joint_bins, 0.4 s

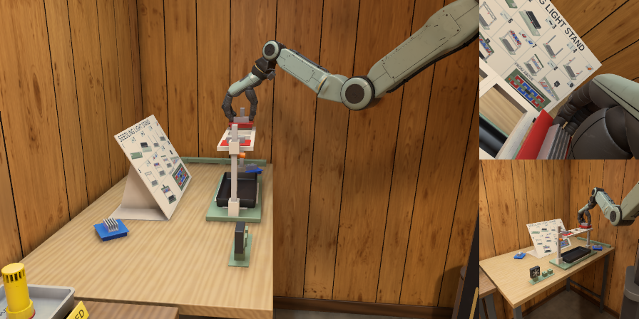R joints -36 43 74 12 -81 -38, 655 466 277, 19 -9 -98, 32 95 -3, 51, tips 19 21 149, 28 91 150, 6 91 151, -16 85 146. Torso joints 769. Base. Camera -667 800 489, 93 -23 -27, -24 -97 1

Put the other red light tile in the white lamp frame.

128 127 125 128 131 128 80 128 128 128 128 128 128 128 128 128 128 128 128 128 128 128 128
